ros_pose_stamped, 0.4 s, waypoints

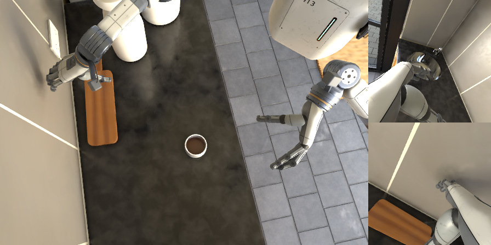R 566 -471 260, -2 3 -100, 67 -75 -3, 96, tips 15 -36 107, 21 129 107, 4 131 108, -13 131 105, -30 123 85. L 455 69 398, 62 -63 -47, -66 -74 13, 96, tips 15 12 123, 21 -106 124, 4 -106 125, -13 -107 122, -28 -104 102. Camera 698 -15 1109, -23 -15 -96, -55 83 0
right_pose: {position: {x: 0.5664, y: -0.4710, z: 0.2597}, orientation: {x: -0.934, y: -0.356, z: 0.002, w: 0.015}}
right_gripper: {position: 0.0960}
right_thumb: {thumb_x: 0.0151, thumb_y: -0.0364, thumb_z: 0.1066}
right_index: {index_x: 0.0211, index_y: 0.1294, index_z: 0.1070}
right_middle: {middle_x: 0.0038, middle_y: 0.1305, middle_z: 0.1083}
right_ring: {ring_x: -0.0127, ring_y: 0.1308, ring_z: 0.1045}
right_little: {little_x: -0.0301, little_y: 0.1234, little_z: 0.0854}
left_pose: {position: {x: 0.4549, y: 0.0689, z: 0.3981}, orientation: {x: 0.814, y: -0.273, z: 0.457, w: 0.233}}
left_gripper: {position: 0.0960}
left_thumb: {thumb_x: 0.0150, thumb_y: 0.0120, thumb_z: 0.1231}
left_index: {index_x: 0.0211, index_y: -0.1056, index_z: 0.1242}
left_middle: {middle_x: 0.0040, middle_y: -0.1062, middle_z: 0.1253}
left_ring: {ring_x: -0.0126, ring_y: -0.1069, ring_z: 0.1215}
left_little: {little_x: -0.0282, little_y: -0.1044, little_z: 0.1022}

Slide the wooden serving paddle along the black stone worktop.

right_pose: {position: {x: 0.5664, y: -0.4715, z: 0.1598}, orientation: {x: -0.934, y: -0.356, z: 0.003, w: 0.015}}
right_thumb: {thumb_x: 0.0148, thumb_y: -0.0369, thumb_z: 0.1062}
right_index: {index_x: 0.0211, index_y: 0.1294, index_z: 0.1069}
right_middle: {middle_x: 0.0039, middle_y: 0.1301, middle_z: 0.1085}
right_ring: {ring_x: -0.0126, ring_y: 0.1304, ring_z: 0.1047}
right_little: {little_x: -0.0305, little_y: 0.1248, little_z: 0.0839}
left_pose: {position: {x: 0.4551, y: 0.0685, z: 0.2983}, orientation: {x: 0.813, y: -0.273, z: 0.458, w: 0.233}}
